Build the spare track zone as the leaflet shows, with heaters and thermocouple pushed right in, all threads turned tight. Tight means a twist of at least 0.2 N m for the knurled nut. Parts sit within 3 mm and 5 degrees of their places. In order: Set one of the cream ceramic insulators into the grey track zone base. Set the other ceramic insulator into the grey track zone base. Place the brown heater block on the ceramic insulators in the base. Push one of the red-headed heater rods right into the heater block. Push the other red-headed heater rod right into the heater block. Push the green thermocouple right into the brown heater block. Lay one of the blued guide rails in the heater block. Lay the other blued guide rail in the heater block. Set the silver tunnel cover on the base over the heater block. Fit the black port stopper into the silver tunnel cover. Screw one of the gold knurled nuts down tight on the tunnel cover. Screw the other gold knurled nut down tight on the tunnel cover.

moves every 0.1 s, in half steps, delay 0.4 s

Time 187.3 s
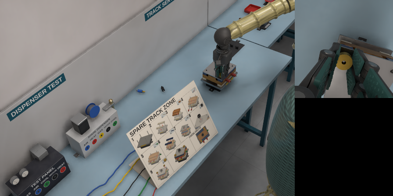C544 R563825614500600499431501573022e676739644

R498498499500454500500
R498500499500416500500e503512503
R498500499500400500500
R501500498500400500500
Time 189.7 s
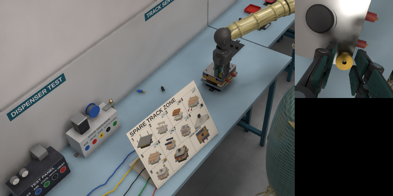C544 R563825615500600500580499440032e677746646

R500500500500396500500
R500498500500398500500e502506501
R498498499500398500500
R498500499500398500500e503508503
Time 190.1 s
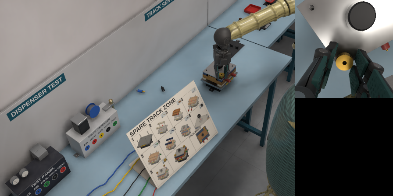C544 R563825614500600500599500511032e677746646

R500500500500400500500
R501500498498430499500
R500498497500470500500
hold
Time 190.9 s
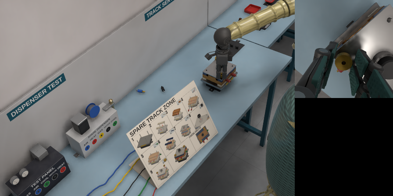C544 R563825615501600499518501598032e677748646

hold
hold
R498498499500502500500
R498498499500530500500
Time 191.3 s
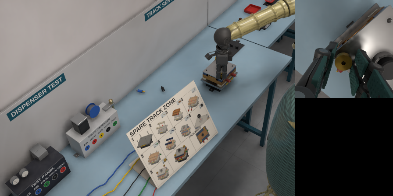C544 R563825615500600499517501598031e677748646

R498498499500570500500e500502500
R498498499500594500500
R498498499500602500500
R498498499500602500500e500498500
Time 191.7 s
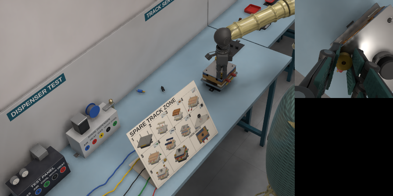C544 R563825615501600499518501598022e677748646

R498498499500600500500
R498498499500600500500
R498498499501602498500e500492500
R498498499501600498500
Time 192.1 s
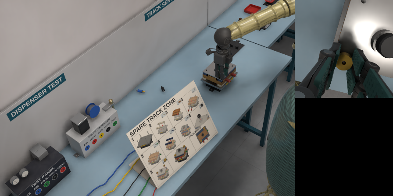C544 R563825615500600499572500569022e677747646

R498498499500600500500e498496499
R498498499500600500500
R498498499500600500500e498496499
R498498499500602500500
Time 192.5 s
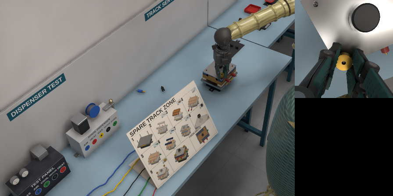C544 R563825615500600499600500501022e677747646

R498498499500602500500e498494499
R498498499501602498500
R497498500501600498500e497494500
R497498500500600500500
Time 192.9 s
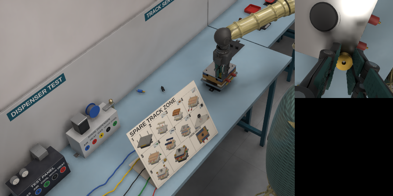C544 R564825615500600499574499433022e677746646

R497498500502600501500
R497498500502600501500e498496499
R497498500500602500500
R497498500500602500500
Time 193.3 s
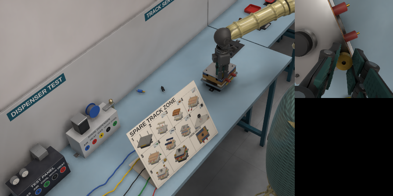C544 R564826614501600499507499400022e676744645

R497498500502602501500e497494497
R498498499503600500500
R497498500500600500500e498496499
R497498500500602500500
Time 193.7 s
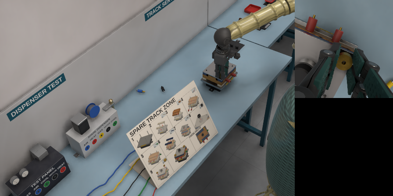C544 R564826614501600499445500417022e676743645

R498498499500602500500e501494498
R498498499503600500500
R498498499501600498500e496494499
R497498500500602500500
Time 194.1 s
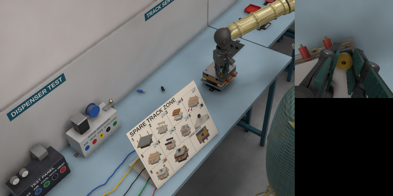C544 R563826614501600499401501486022e676741645

R498498499500586500510
R498498499500546500500
hold
R500500500
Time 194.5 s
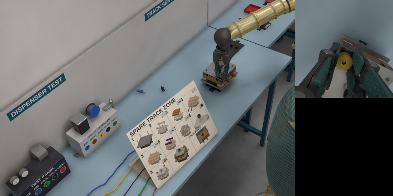C544 R563826614501600499418501558022e676739644

R500500500500484500500
R500500500500446500500e503510503
R500500497500412500500
R500500497500400500500e502514504
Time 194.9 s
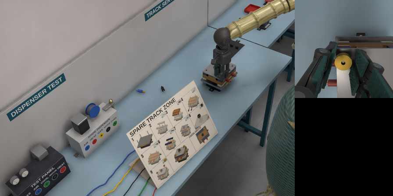C544 R563825614501600499447501585032e675738644

R498500499500400500500
R500500500500398500500
R500498500500398500500e506508502
R501498498500398500500
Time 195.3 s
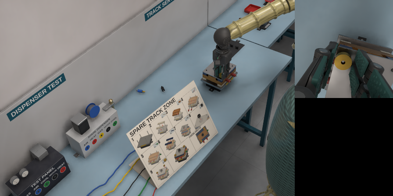C544 R563826615501600499427501568032e676739644

R498500499500398500500
R498500499500398500500e499506502
R498500499500398500500
R501500498500398500500e503512503
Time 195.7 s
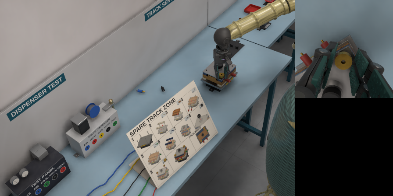C544 R563825615501600499401501489032e676741645

R501500498500400500500
R498500499500398500500
R498498499500398500500e502508501
R500498497500398500500
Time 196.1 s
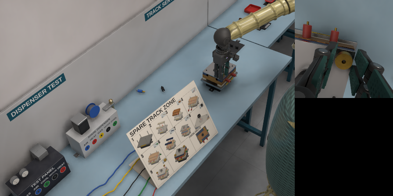C544 R563826615501600500436500423032e676742645

R501500498498398499500
R500500500500398500500e502508501
R498500499500398500500
R500500497500398500500e503508503
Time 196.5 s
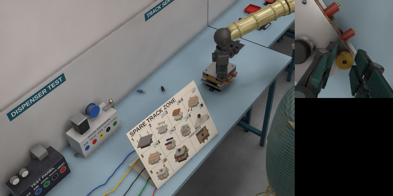C544 R563825615500600500506500400032e676744645

R498498499500398500500
R500500500500398500500e502508501
R500500500500398500500
R501500498500398500500
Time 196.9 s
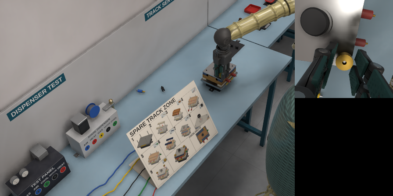C544 R563826615501600500573499432032e677745646

R498498499500398500500e503508503
R498498499500400500500
R498500499500400500500
R498500499500398500500e502504501
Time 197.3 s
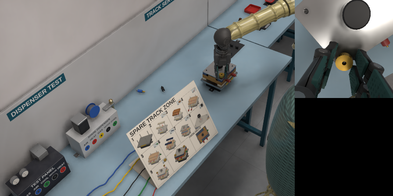C544 R563826615501600500600499501032e677747646

R500500497498396499500
R501500498498402499500
R500498500500436500500e502508501
hold
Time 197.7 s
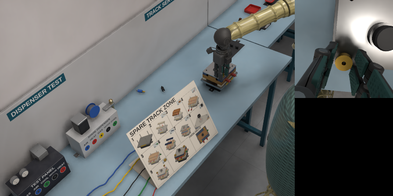C544 R563826615500600500572500569032e677748646

hold
R498500499500500500500
hold
R500500497500500500486
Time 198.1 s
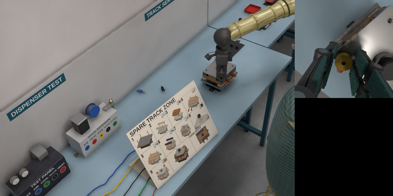C544 R563826615501600499514500599032e677749646

hold
R500498500
hold
R498498499500504500500
R498498499500538500500
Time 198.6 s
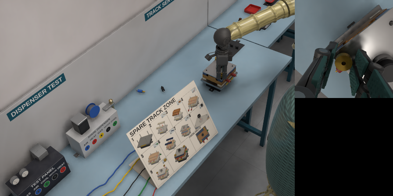C544 R563826614501600499513500599032e677749646

R498498499500578500500
R498498499500598500500e503496500
R498498499502600501500
R498498499502600501500
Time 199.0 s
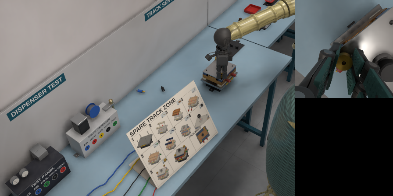C544 R563826615501600499514501599022e677749646

R498498499500600500500e498496499
R498498499500600500500
R498498499500600500500e496500499
R498498499501602498500
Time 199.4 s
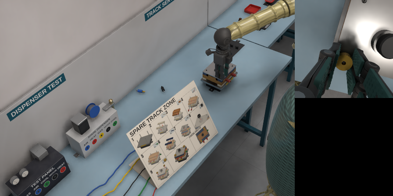C544 R563826615500600499572500570022e677748646

R498498499500600500500
R498498499500600500500e498494499
R498498499500600500500
R498498499500602500500e498496499
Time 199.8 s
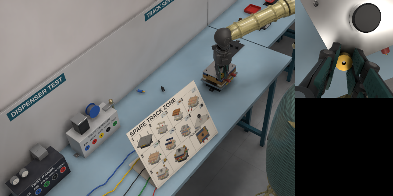C544 R563826615500600499600500502022e677747646

R498498499501602498500
R498498499501600498500e496494499
R497498500500600500500
R497498500500602500500
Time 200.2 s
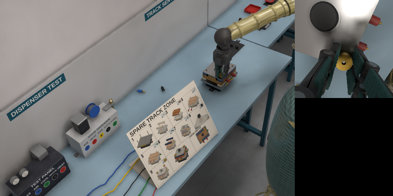C544 R564826615500600499581499441022e677746646

R497498500500602500500e496496499
R497498500502600501500
R498498499502602501500
R497498500502602501500e498494499
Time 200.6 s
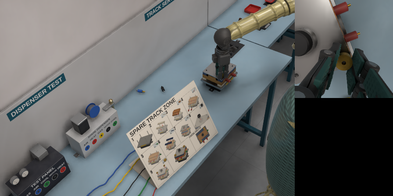C544 R564826614501600499509499400022e677744645

R497498500501600498500
R497498500500600500500e498496499
R497498500500602500500
R498498499502602501500e497494497
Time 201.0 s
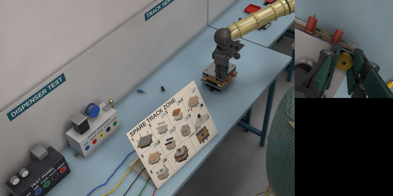C544 R564826614500600499438500422022e676742645

R498498499503602500500
R498498499500602500500e501494498
R497498500500600500500
R498498499500600500500e498494499
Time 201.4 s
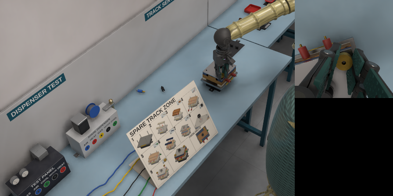C544 R563826614501600499401501485022e676741645

R498498499500578500510
R498498499500538500500
hold
hold
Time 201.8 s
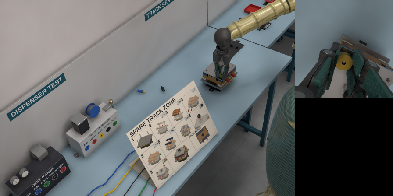C544 R563826614501600499418501557022e676739644

R500500500500478500500
R500500500500436500500e502506501
R498500499500408500500
R498500499500400500500e500512503
